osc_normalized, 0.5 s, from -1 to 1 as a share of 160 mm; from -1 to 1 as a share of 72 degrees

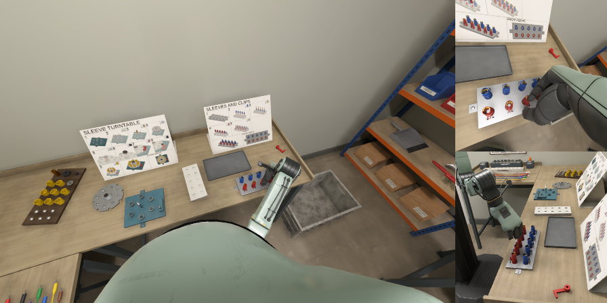R 460 -334 84, -6 34 -94, 73 -63 -27, 9, tips 19 36 149, 21 76 151, 8 52 90, -13 48 80. Base. Head -17 52. Camera 102 -22 884, 59 -18 -79, -29 -96 0

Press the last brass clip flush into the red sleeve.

[-0.001, -0.050, -0.004, -0.003, 0.002, 0.324, 0.84, 0.000, 0.000, 0.000, 0.000, 0.000, 0.000, 0.000, 0.000, 0.000, 0.000, 0.000, 0.000, 0.000, 0.000, 0.000, 0.000, 0.000]
